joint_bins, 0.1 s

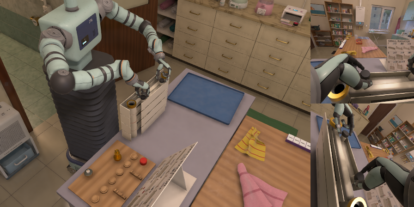R joints 74 66 -81 121 69 -65 82, 452 -153 1098, -1 0 -100, 94 35 -1, 11, tips 13 24 104, 12 58 106, 6 36 54. L joints 43 40 -48 107 54 -52 98, 495 15 1099, 0 -74 -67, -100 0 0, 21, tips 13 -15 104, 13 -63 105, 5 -36 62. Torso joints 407. Base. Camera 821 -1034 1968, -23 68 -69, 93 36 4

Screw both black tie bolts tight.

135 116 123 126 144 87 188 0 128 128 128 128 128 128 128 128 128 128 128 128 128 128 128 128 68 128 128 128 128 128 128 128 128 128 128 128 128 128
